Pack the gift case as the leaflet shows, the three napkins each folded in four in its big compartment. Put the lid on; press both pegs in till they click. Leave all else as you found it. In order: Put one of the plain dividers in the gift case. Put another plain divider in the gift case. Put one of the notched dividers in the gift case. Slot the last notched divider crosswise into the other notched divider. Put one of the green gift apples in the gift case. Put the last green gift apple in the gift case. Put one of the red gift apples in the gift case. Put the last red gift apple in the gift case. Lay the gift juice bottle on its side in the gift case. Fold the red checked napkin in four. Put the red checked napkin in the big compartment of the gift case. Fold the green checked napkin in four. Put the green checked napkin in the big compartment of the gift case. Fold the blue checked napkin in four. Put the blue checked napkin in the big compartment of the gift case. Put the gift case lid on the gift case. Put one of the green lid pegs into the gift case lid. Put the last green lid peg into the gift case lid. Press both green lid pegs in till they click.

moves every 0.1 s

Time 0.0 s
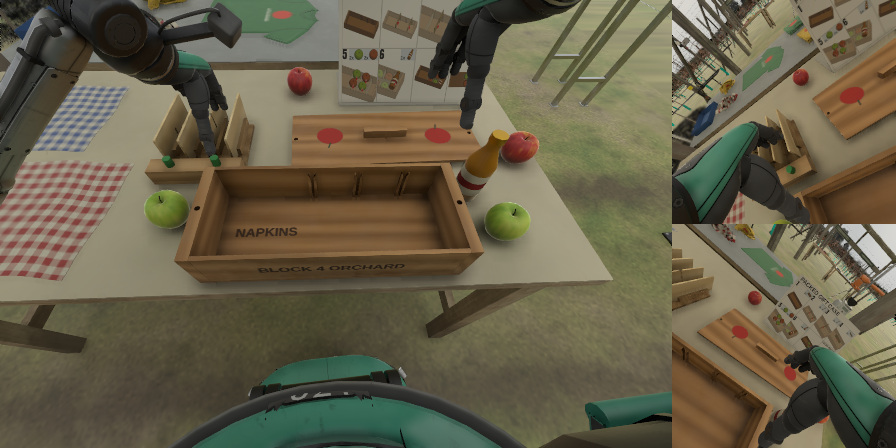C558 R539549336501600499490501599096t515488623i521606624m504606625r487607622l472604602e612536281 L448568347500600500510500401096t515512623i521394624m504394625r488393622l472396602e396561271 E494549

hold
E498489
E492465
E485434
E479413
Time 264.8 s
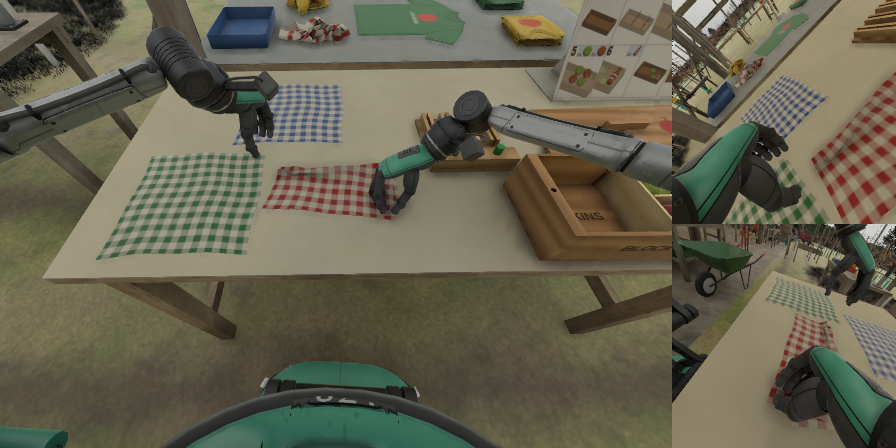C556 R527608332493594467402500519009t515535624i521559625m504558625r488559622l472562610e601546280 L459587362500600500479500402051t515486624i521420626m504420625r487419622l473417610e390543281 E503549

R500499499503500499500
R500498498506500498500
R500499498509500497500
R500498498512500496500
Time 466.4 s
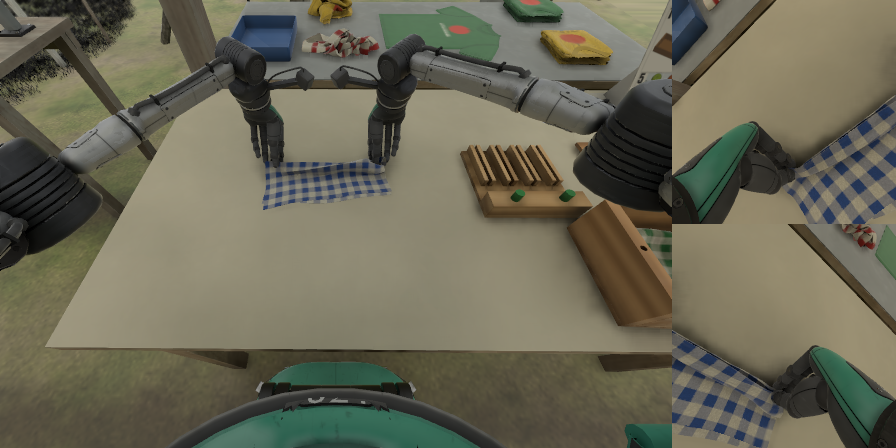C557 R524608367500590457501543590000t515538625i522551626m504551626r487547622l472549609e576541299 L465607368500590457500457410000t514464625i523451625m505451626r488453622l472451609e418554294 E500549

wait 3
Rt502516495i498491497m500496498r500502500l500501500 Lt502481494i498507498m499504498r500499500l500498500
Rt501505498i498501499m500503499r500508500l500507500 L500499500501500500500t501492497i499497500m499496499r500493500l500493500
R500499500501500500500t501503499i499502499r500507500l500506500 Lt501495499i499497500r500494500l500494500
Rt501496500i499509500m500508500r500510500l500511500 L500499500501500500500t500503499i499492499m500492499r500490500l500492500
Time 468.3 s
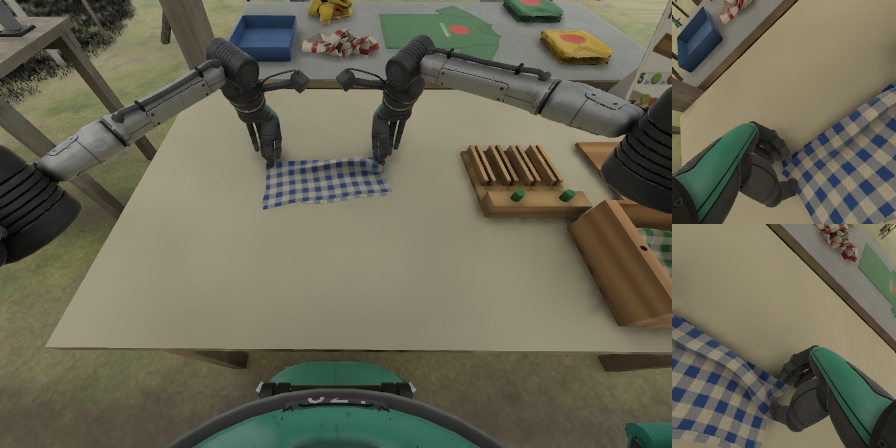C557 R527606368500594467500533594035t515522624i521572625m504571625r487572622l473574609e582540297 L462605368500594467500467406034t515478624i521428625m504428625r487428622l472426609e412554292 E500549

R511494501506499500500i500502500m500503500r500502500l500502500 L489494502506500500500t500502500i500498500
R510491500507498500500t500496500i500504500m500504500r500504500l500504500 L488492501506501500500t500504500i500497500m500496500r500496500l500496500
R508488497507496500500i500502500 L489490500506502500500r500498500
R504484494508493501500t500497500i500503500m500503500r500503500l500503500 L489486498507504500500t500503500i500497500m500497500r500497500l500497500
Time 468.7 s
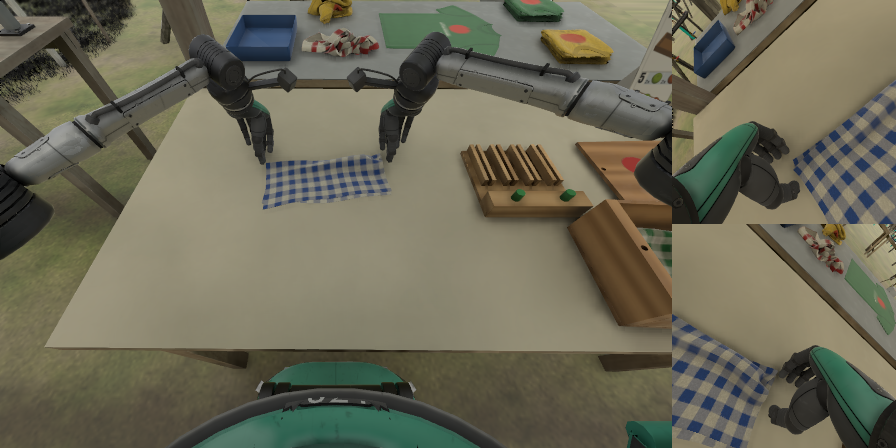C557 R531603368501597476497524597042t515518624i521575625m504576625r487576622l473578610e589539294 L458602369499597474499474403042t515481624i521425625m504424625r487424622l472422609e407553289 E500549

R502481492508491501500r500502500l500502500 L490483496508506499500t500502500
R500479491509489501500t500497500i500503500m500502500r500502500l500503500 L490481495509507499500t500503500i500497500m500498500r500498500l501498500
R498480491508487501500m500502500r500502500e518491489 L490480494509507499500r500498500l501498500
R495483491507485501500t501497500i500502500m500502500r500502500l500502500 L488481493508506499500t500502500i500498500m500498500l500498500
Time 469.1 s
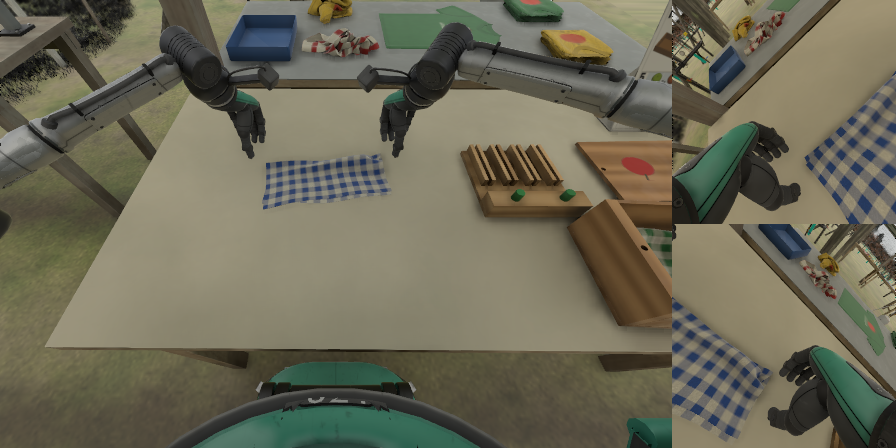C557 R531595365502599488483512598048t514515624i521578625m504578625r487579622l472581610e597537289 L454595368498599487490486401047t515484624i521422625m504422625r487422622l473419609e399551284 E500549

R492487492505484502500i500502500m500502500r500503500l500502500 L486483492506506499500t500502500i500498500r500498500l500498500
R489491493503483502500t500498500i500502500m500502500 L484487491505505499500
R487493495503482502500t500498500i500502500m500502500r500502500l500502500 L482490490504505499500t500502500i500498500m501498500r500498500l500498500
R486494495502481501500i500502500m500502500r500502500 L481492489503504499500l500499500
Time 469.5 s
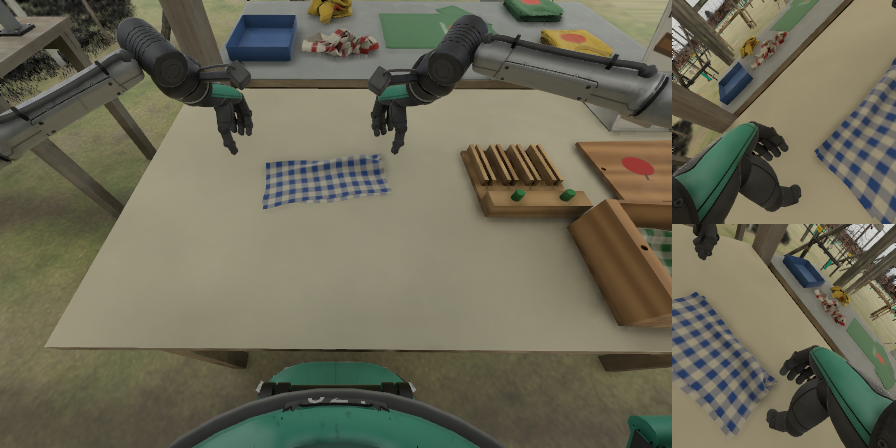C557 R527591363502600495460506591053t515513624i521581625m504581625r487581622l472583610e599536287 L447589365499600495482495402051t515486624i521420625m504420625r487420622l473417609e391549277 E500549

R486494494502480501500t500498500i500502500m500502500r500502500l500502500 L481492489502504500500t500502500l500499500
R486494495502480501500 L481491490502504500500m500499500
R487494495502481502500t500498500i500502500m500502500r500501500l500501500 L481493489502504499500i500499500r500499500l500499500
R486495495502481502500m500501500r500501500 L482493490502504499500
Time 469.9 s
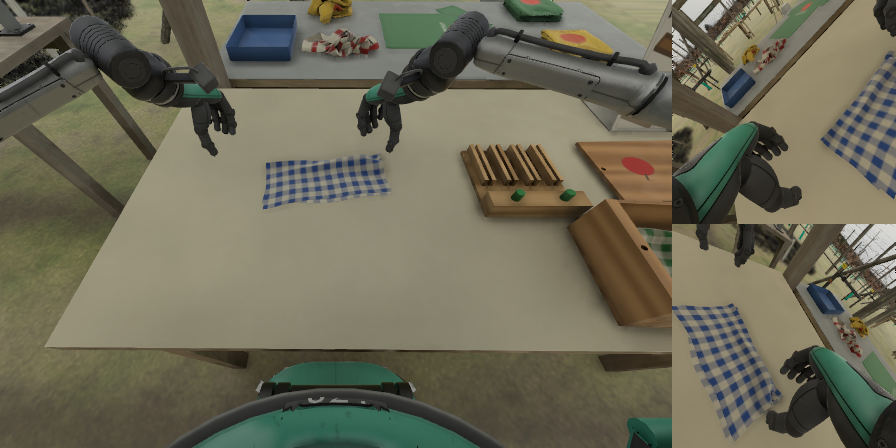C557 R522589361502600498437503577057t515511624i521583625m504583625r487583622l472586610e599537288 L440586361499600498477498403054t515488624i521419625m504419625r487419622l472416609e385547269 E500549

R485496495502481501500m500501500r500501500l500501500e495500504 L484493490502503499500
R483499495501481500500t500499500e491500506 L487494491501503500500
R482500496500481500500t500499500i500501500m500501500r500501500 L489496491t500501500i500499500m500499500r500499500l500499500
R481501496500481501500 L491496493500502500500
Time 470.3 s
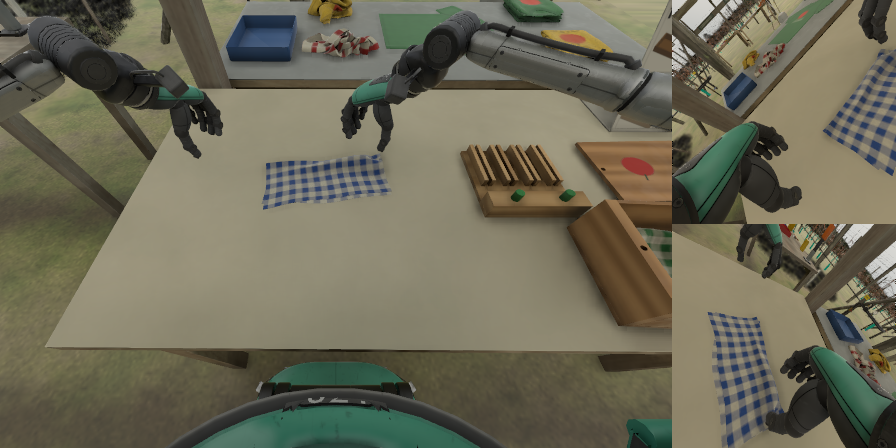C557 R515588360501600500419501558059t515510624i521584625m504584625r487584622l472587610e596537290 L434584357499600500473500404055t515488624i521418625m504418625r487418622l472415609e381545263 E500549

R482503496500481500500t500499500i500501500m500501500r500501500l500501500 L492496493
R481502496500481500500 L493495493500501500500
R480502496500481500500t500498500i500501500m500501500r500501500 L492496492500501500500
R481502496500481500500t500499500 L492497492500502500500
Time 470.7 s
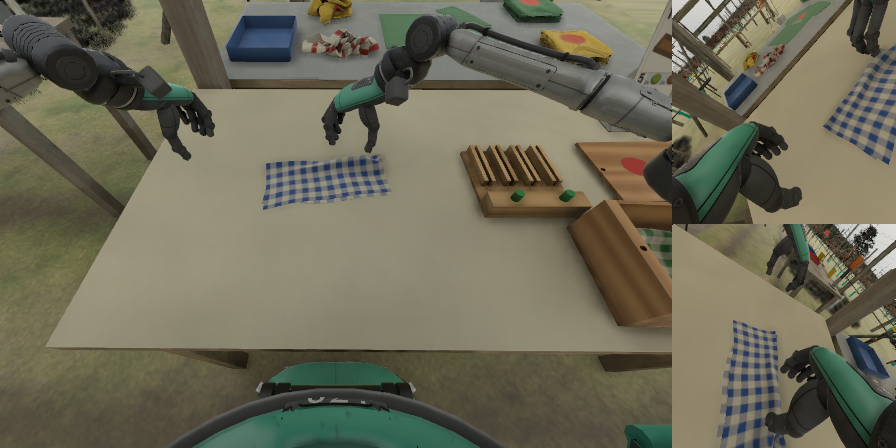C557 R507589358500600500406500534061t515509624i521585625m504585625r487585622l472588610e589540293 L431583354499600501471500404056t515489624i521418625m504418625r487417622l472415609e378543260 E500549

R482502496500482500500 L492496492
R483502497500483500500 L493496493
R485502497500486500500 L494497494500501500500
R489501498500490500500 L496498496
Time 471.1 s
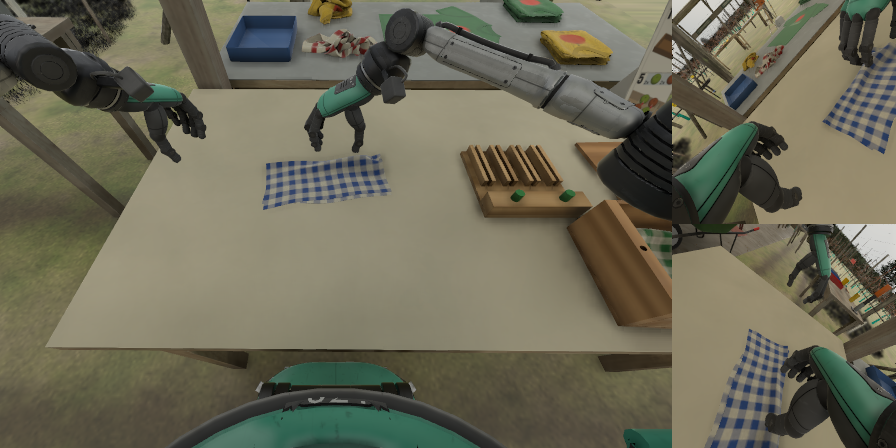C557 R500590357500600500401500512062t515508624i521585625m504585625r487585621l472588610e581543297 L428581351499600501470500405056t515489624i521418625m504418625r487417622l472415609e377542256 E500549

R493500499500493500500 L498498497
L499499498
hold
L500500500
